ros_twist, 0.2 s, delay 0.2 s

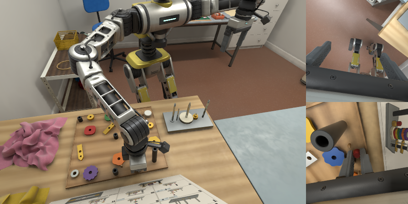R 524 -416 24, 0 0 -100, 92 -40 0, 15. L 362 178 256, 0 0 -100, 0 -100 0, 110. Base. Camera 741 -510 571, -59 40 -71, 54 84 2

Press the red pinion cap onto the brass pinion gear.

right_twist: {linear: {x: -0.017, y: 0.083, z: 0.219}, angular: {x: 0.00, y: 0.00, z: 0.00}}
right_gripper: {position: 0.000}
left_twist: {linear: {x: 0.000, y: 0.000, z: 0.000}, angular: {x: 0.00, y: 0.00, z: 0.00}}
left_gripper: {position: 0.110}
cmd_vel: {linear: {x: 0.000, y: 0.000}, angular: {z: 0.00}}
